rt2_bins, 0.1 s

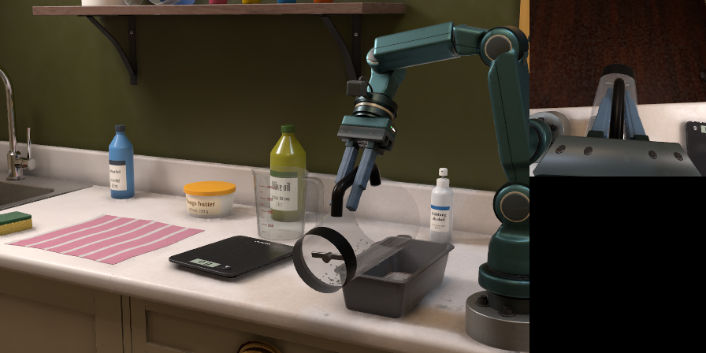R 241 99 1109, 6 56 -83, 99 -12 -1, 18. Camera -284 1220 1391, 50 -84 -19, -86 -51 -1

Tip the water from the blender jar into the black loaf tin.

0 138 130 130 117 127 137 255
